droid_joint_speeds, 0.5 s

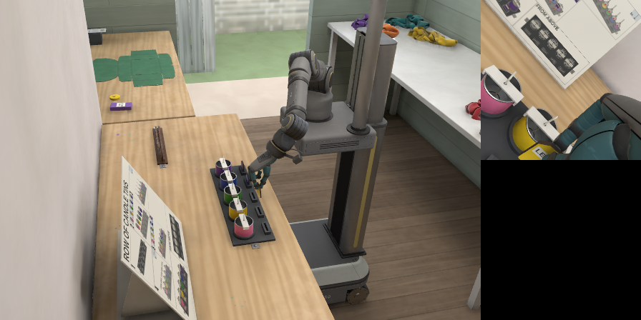R joints -50 53 21 61 -57 62 87, 415 475 112, 0 -1 -100, 100 -1 0, 0, tips 13 34 105, 14 46 106, 6 37 56. Torso joints 588. Base. Camera 745 1657 971, -19 -83 -53, -98 22 1

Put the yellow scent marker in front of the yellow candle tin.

[-0.03, 0.10, -0.05, 0.00, -0.03, -0.08, 0.08, 1.00, 0.000, 0.000, 0.000, 0.000, 0.000, 0.000, 0.000, 0.000, 0.000, 0.000, 0.000, 0.000, 0.000]
